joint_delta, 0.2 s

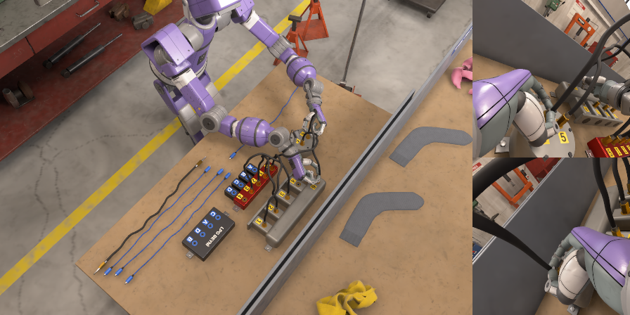R joints 69 6 -20 62 -14 -45 120, 782 -148 112, 79 48 -38, 43 -88 -20, 0, tips 15 38 106, 19 55 109, 6 46 62, -10 44 55. L joints 61 24 -38 78 80 -34 33, 623 0 84, 0 -92 -39, -100 -1 2, 0, tips 18 -37 106, 19 -56 109, 7 -46 62, -10 -43 56. Torso joints 444. Base. Camera 1132 -1030 1639, -36 41 -84, 77 63 -3

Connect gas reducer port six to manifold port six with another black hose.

R500496500479491514506501t506524483i506475479m500500500r499500500 L501501500496502497497500t504473479i506526477m500500500r500500500 B500500500
